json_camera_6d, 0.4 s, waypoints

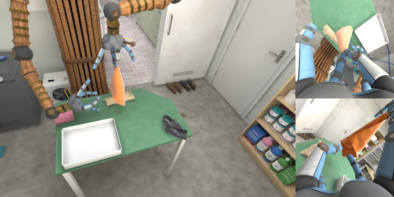R -354 -18 1144, 85 -38 37, 53 63 -57, 30, tips 0 -25 179, 146 0 158, 0 25 179, -144 0 160. L -192 -210 980, -9 70 71, 47 65 -59, 0, tips 0 10 182, 115 0 177, -1 -5 181, -123 0 175. Base. Camera 1860, 9 -70 -70
{"right": {"position": [-0.354, -0.018, 1.144], "rotation": [0.017, -0.675, -0.738, 0.529, 0.632, -0.566], "gripper": 0.030, "thumb": [0.000, -0.025, 0.179], "index": [0.146, 0.000, 0.158], "middle": [0.000, 0.025, 0.179], "ring": [-0.144, 0.000, 0.160]}, "left": {"position": [-0.192, -0.210, 0.980], "rotation": [0.878, -0.278, 0.389, 0.470, 0.655, -0.592], "gripper": 0.000, "thumb": [0.000, 0.010, 0.182], "index": [0.115, 0.000, 0.177], "middle": [-0.001, -0.005, 0.181], "ring": [-0.123, 0.000, 0.175]}, "base": [0.000, 0.000, 0.000]}

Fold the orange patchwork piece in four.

{"right": {"position": [-0.354, -0.017, 1.144], "rotation": [0.017, -0.675, -0.738, 0.529, 0.632, -0.566], "gripper": 0.030, "thumb": [0.000, -0.025, 0.179], "index": [0.146, 0.000, 0.157], "middle": [0.000, 0.025, 0.179], "ring": [-0.147, 0.000, 0.156]}, "left": {"position": [-0.192, -0.210, 0.981], "rotation": [0.879, -0.278, 0.389, 0.469, 0.655, -0.593], "gripper": 0.000, "thumb": [0.000, -0.013, 0.169], "index": [0.115, 0.000, 0.177], "middle": [0.000, 0.023, 0.164], "ring": [-0.129, 0.000, 0.171]}, "base": [0.000, 0.000, 0.000]}
